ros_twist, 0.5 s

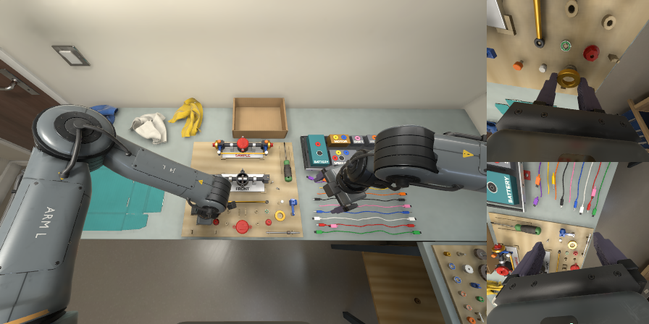R 354 -263 223, 0 0 -100, -94 -33 0, 94. L 319 158 48, 1 29 -96, -100 1 -1, 41. Base. Head 0 66. Camera 219 -1 771, 41 0 -91, 0 -100 0

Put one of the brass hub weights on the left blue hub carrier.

right_twist: {linear: {x: 0.000, y: 0.000, z: 0.000}, angular: {x: 0.00, y: 0.00, z: 0.00}}
right_gripper: {position: 0.094}
left_twist: {linear: {x: 0.080, y: 0.017, z: 0.049}, angular: {x: -0.99, y: 0.02, z: 0.00}}
left_gripper: {position: 0.031}
cmd_vel: {linear: {x: 0.000, y: 0.000}, angular: {z: 0.000}}
head: {pan: 0.00, tilt: 0.00}
